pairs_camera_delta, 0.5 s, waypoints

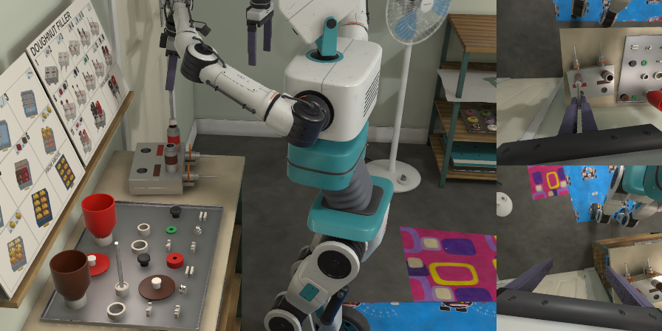R 39 -374 2214, -1 85 52, -37 48 -79, 128. L -240 -247 2016, -18 84 51, 4 52 -85, 9. Base. Camera 1128, 1 -85 -52

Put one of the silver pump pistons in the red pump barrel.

R: position x=+0 y=+0 z=-1 | L: position x=+0 y=+10 z=+6 rotation rx=-0.3 ry=+0.3 rz=+0.2 grip=-9 | base forward=+0 left=+0 turn_left=+0.0
